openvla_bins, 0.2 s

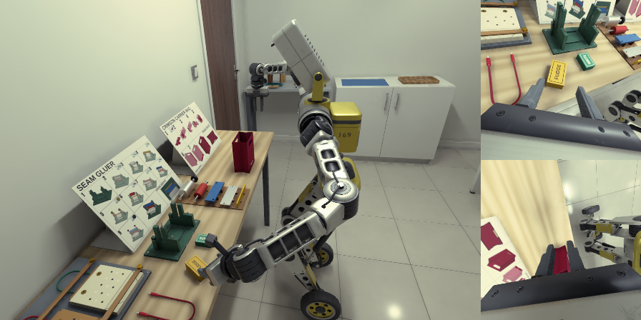R 99 -277 1447, 8 88 48, 96 6 -27, 24. L -84 302 769, -50 31 81, 71 -39 59, 62. Base. Camera 707, -7 -88 -48

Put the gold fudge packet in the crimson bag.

128 128 128 128 128 128 56 126 138 129 129 129 131 143 128 128 128
